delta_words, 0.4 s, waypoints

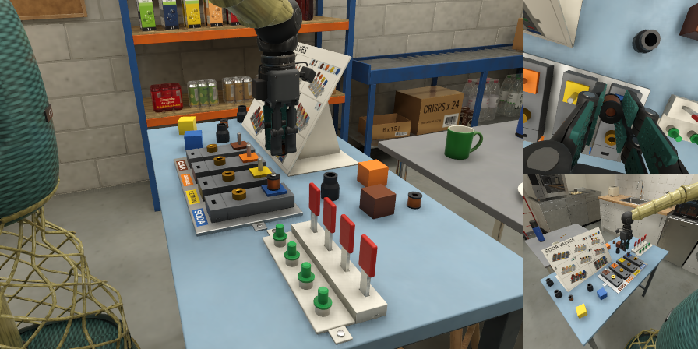R 27 279 753, 1 100 0, 30 -1 -95, 23. Base. Camera 405, -1 42 91, 100 4 0

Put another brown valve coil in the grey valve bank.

R left 44 down 12 away 47 tipaway 0 close 23 B501500500
